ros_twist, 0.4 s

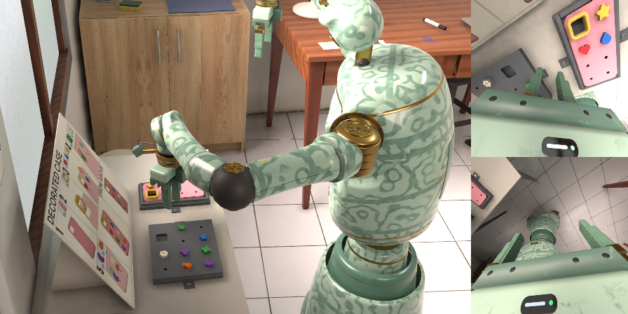R 413 -174 321, 0 0 -100, 0 -100 0, 110. L 536 271 62, 1 0 -100, -25 -97 0, 28. Base. Camera 97 1378 984, 20 -81 -55, -97 -26 3

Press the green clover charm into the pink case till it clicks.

right_twist: {linear: {x: 0.000, y: 0.000, z: 0.000}, angular: {x: 0.00, y: 0.00, z: 0.00}}
right_gripper: {position: 0.110}
left_twist: {linear: {x: -0.077, y: 0.069, z: 0.000}, angular: {x: -0.02, y: -0.01, z: 0.67}}
left_gripper: {position: 0.028}
cmd_vel: {linear: {x: 0.000, y: 0.000}, angular: {z: 0.000}}
